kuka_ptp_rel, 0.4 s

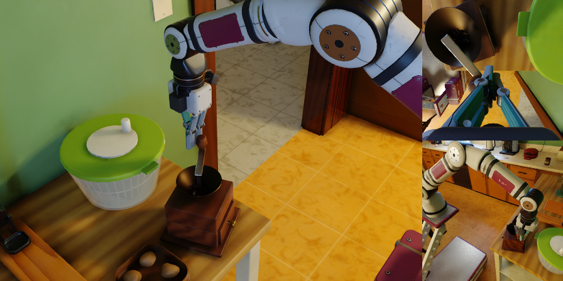R joints 74 51 -18 67 17 64 -93, 294 -649 1034, 1 0 -100, 0 -100 0, 0. Torso joints 485. Camera 847 -91 1653, -58 -52 -62, -65 76 -3

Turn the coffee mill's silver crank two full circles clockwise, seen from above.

PTP_REL {A1 -1.10, A2 -11.24, A3 -0.53, A4 22.24, A5 -0.76, A6 -10.84, A7 -4.00}
